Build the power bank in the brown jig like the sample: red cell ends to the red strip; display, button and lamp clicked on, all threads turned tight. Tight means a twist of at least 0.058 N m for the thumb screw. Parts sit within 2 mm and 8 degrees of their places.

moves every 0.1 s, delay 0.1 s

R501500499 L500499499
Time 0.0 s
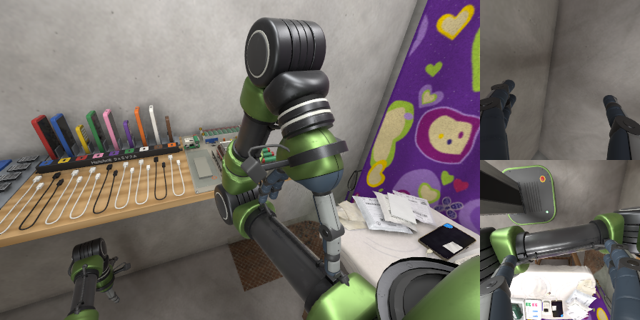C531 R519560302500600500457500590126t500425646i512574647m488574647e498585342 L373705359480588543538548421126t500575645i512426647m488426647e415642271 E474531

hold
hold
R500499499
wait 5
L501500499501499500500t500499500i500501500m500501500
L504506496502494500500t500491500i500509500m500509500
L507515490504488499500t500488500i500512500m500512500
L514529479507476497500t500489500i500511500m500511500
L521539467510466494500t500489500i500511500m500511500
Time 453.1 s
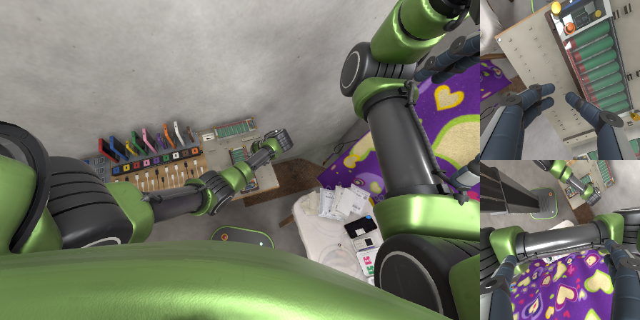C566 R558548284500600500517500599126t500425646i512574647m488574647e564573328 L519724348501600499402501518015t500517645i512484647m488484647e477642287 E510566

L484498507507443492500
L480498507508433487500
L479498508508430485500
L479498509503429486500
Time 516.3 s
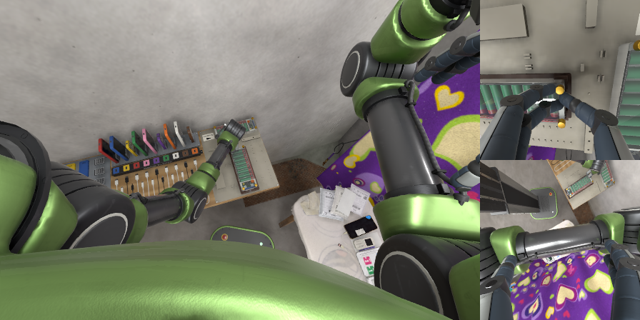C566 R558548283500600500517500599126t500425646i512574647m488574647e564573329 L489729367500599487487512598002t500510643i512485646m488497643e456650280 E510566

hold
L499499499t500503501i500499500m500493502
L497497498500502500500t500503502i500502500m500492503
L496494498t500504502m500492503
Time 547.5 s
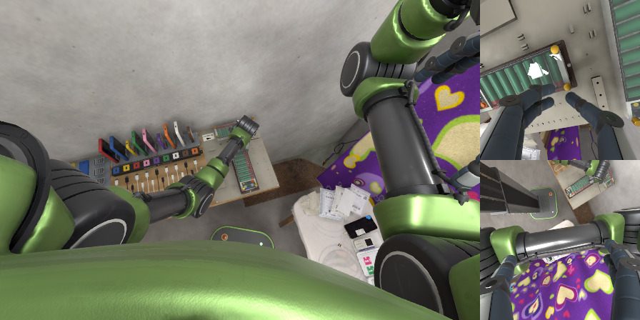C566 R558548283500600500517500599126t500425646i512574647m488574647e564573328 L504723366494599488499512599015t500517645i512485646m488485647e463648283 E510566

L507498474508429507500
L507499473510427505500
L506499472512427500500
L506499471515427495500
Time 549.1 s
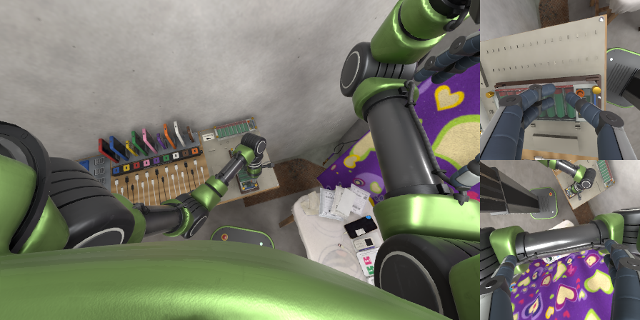C566 R558548284500600500517500599126t500425646i512574647m488574647e564573328 L513723329500599515526515405015t500517645i512485646m488485647e456652269 E510566

L508500471495429503500
L507500472499432502500
L505502477502446500500
L503504484503463499500
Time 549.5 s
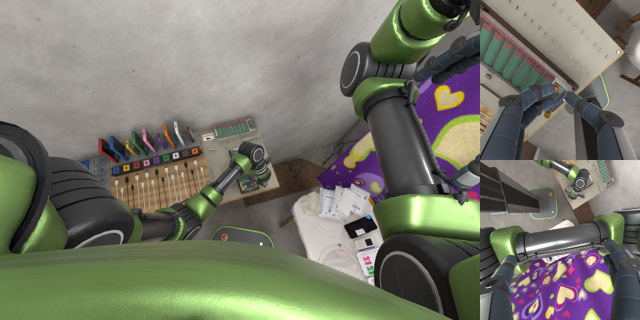C566 R558548284500600500517500599126t500425646i512574647m488574647e564573329 L516723319488599504591513460015t500517645i512485646m488485647e450654260 E510566

L502504491503480499500
L500502496502491499500
hold
hold
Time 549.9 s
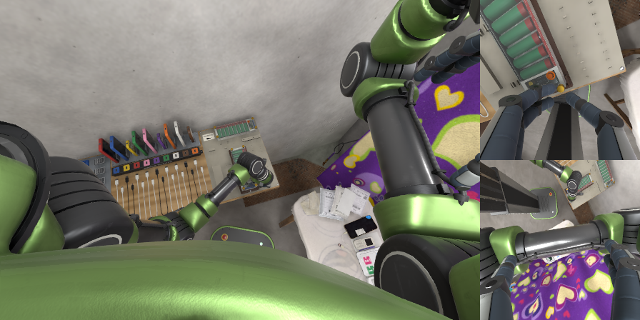C566 R558548284500600500517500599126t500425646i512574647m488574647e564573329 L517724318488599504596513477015t500517645i512485646m488485647e447654257 E510566

hold
hold
hold
L499504498
L499508498499500500500
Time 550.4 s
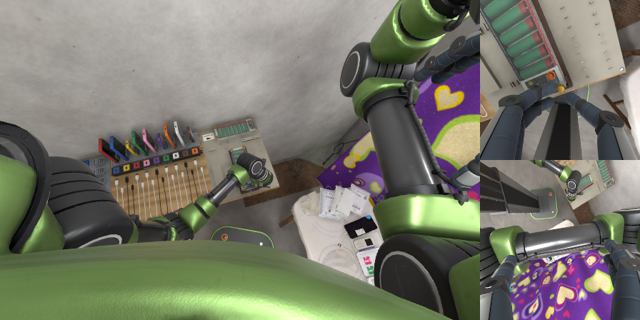C566 R558548284500600500517500599126t500425646i512574647m488574647e564573329 L516724317488599505596513477015t500517645i512485646m488485647e447654257 E510566

L499511498
L499510499
L499507499
hold
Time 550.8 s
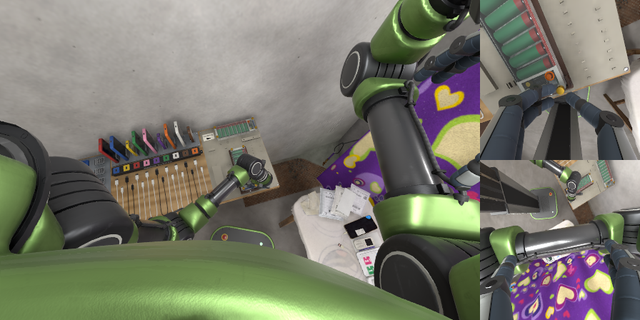C566 R558548284500600500517500599126t500425646i512574647m488574647e564573329 L516728317488599504596512477015t500517645i512485646m488485647e447654257 E510566

hold
hold
L500501499t500496500i500503500m500505500
L500502499i500504500
Lt500495500i500504500m500506500
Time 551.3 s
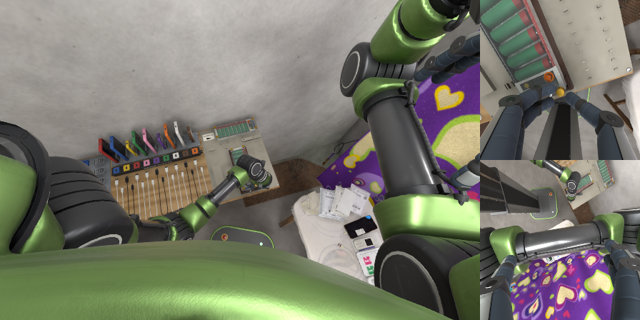C566 R558548284500600500517500599126t500425646i512574647m488574647e564573329 L516729317488599504597512477012t500515645i512486646m488487647e448654257 E510566

Lt500495500i500504500m500506499
Lt500495500i500505500m500506500
Lt500499500i500501500m500501500
Lt500491496i500508497m500505497
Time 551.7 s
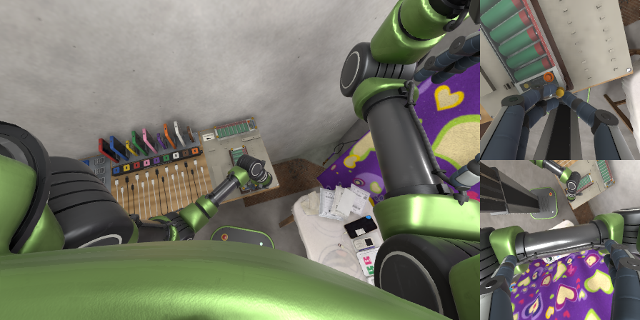C566 R558548284500600500517500599126t500425646i512574647m488574647e564573329 L516729317488599504597513477004t500511646i512487647m488493647e448654258 E510566

L499501499500502500500t500483491i500515494m500511494
L499501499500511499500t500478487i500519491m500516492
L498501499500521499500i500519491m500512494
L497501500500529499500t500480489i500520491
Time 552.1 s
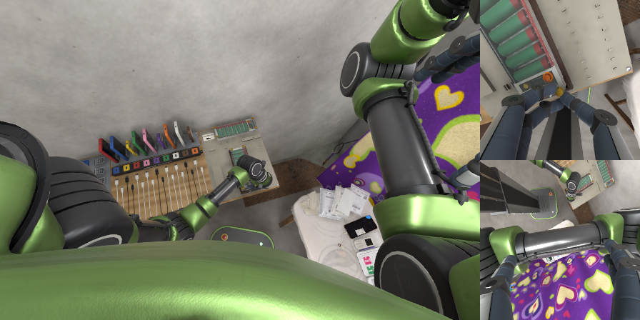C566 R558548284500600500517500599126t500425646i512574647m488574647e564573329 L516729317488599505595512471000t500508644i512487646m488502642e448654258 E510566

L497500500500532500500
L498500501500533500500t500481490
L499500501500533500500t500482490
L499500502499533500500
